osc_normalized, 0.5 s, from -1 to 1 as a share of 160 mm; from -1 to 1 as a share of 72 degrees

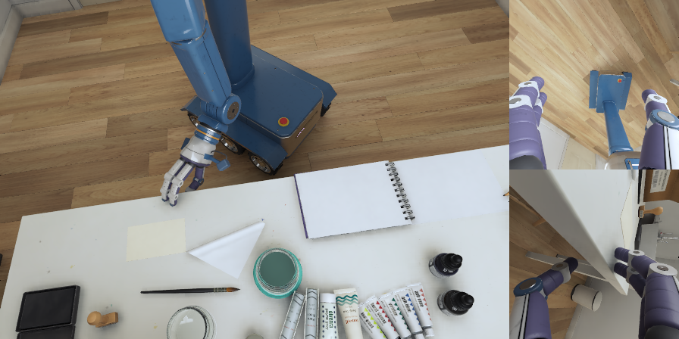R 349 -683 -21, 9 -87 -48, 4 -48 88, 48, tips 0 -31 145, 12 34 147, -12 34 147. L 547 226 418, 0 0 -100, 0 -100 0, 126, tips 0 75 145, 12 -74 147, -12 -74 147. Camera 719 -776 661, -35 33 -88, 79 61 -8

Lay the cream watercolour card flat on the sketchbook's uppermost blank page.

[-0.003, -0.001, 0.046, 0.000, 0.000, 0.000, 0.61, 0.000, 0.000, 0.000, 0.000, -0.014, -0.005, 0.000, -0.009, -0.002, 0.000, 0.000, 0.000, 0.000, 0.000, 0.000, -1.00, 0.000, 0.000, 0.000, 0.000, 0.000, 0.000, 0.000, 0.000, 0.000]
